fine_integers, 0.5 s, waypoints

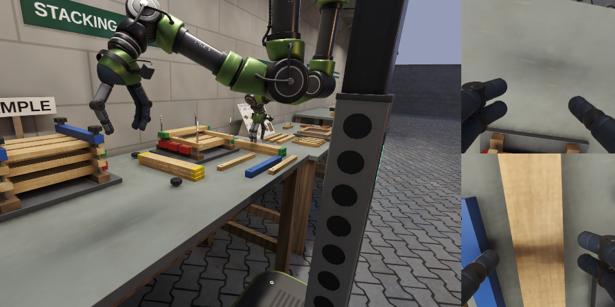R 408 -375 74, 0 0 -100, 2 100 0, 72, tips 0 -45 146, 12 44 146, -12 44 146. L 295 476 257, 0 0 -100, -8 100 0, 57, tips 0 37 145, 12 -37 147, -12 -36 147. Base. Camera -194 780 354, 54 -80 -28, -82 -57 4
40798,-37460,7403,333,31404,15,7234,0,-4512,14572,1152,4429,14648,-1152,4434,14628,29501,47618,25706,-1271,31384,-14,5665,0,3718,14488,1152,-3677,14677,-1151,-3637,14658,0,0,0

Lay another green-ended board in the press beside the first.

40845,-37402,4458,322,31409,19,6018,0,-3845,14574,1151,3774,14648,-1152,3745,14629,29535,47595,25714,-1269,31387,-29,5650,0,3743,14491,1151,-3597,14671,-1152,-3585,14645,78,42,1
